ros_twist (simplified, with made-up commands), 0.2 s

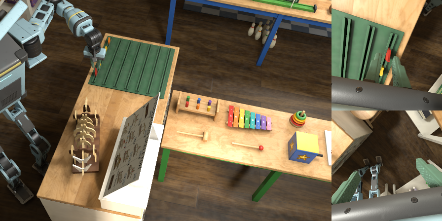R 433 -345 374, 0 0 -100, 0 -100 0, 110. L 168 533 123, -1 -1 -100, -83 -55 1, 22. Base. Camera 1212 -321 1567, -31 50 -81, 77 64 9

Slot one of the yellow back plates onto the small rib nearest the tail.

right_twist: {linear: {x: 0.000, y: 0.000, z: 0.000}, angular: {x: 0.00, y: 0.00, z: 0.00}}
right_gripper: {position: 0.110}
left_twist: {linear: {x: -0.130, y: 0.177, z: -0.062}, angular: {x: 0.04, y: 0.00, z: -0.14}}
left_gripper: {position: 0.022}
cmd_vel: {linear: {x: 0.000, y: 0.000}, angular: {z: 0.00}}
